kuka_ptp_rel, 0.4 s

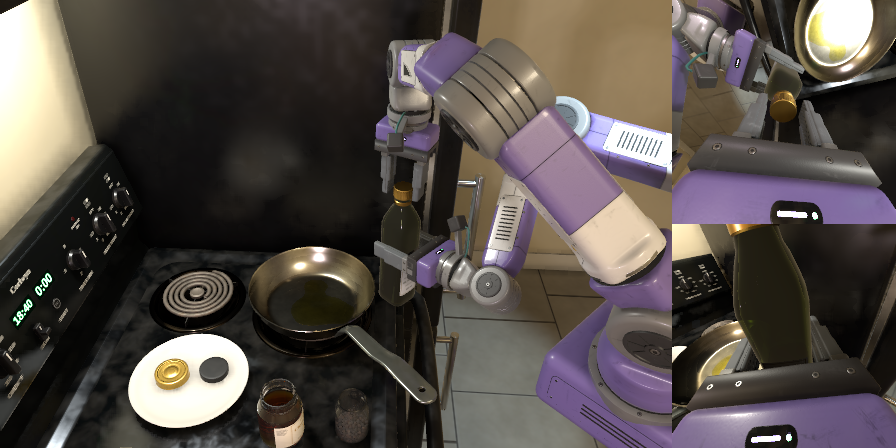R joints -11 85 31 108 14 -104 133, 501 134 139, 99 5 -9, 5 -100 0, 63. L joints 15 34 37 92 139 -72 146, 486 135 265, 1 0 -100, 94 34 1, 46. Torso joints 355. Camera -84 773 786, 62 -53 -58, -65 -76 -1

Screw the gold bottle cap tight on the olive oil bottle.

R: PTP_REL {A1 -0.01, A2 0.01, A3 0.00, A4 -0.05, A5 0.00, A6 0.04, A7 -0.01}
R: GRIP(53.7)
L: PTP_REL {A1 -0.45, A2 0.20, A3 -0.42, A4 -0.28, A5 -0.12, A6 -0.34, A7 1.21}
L: GRIP(0.5)
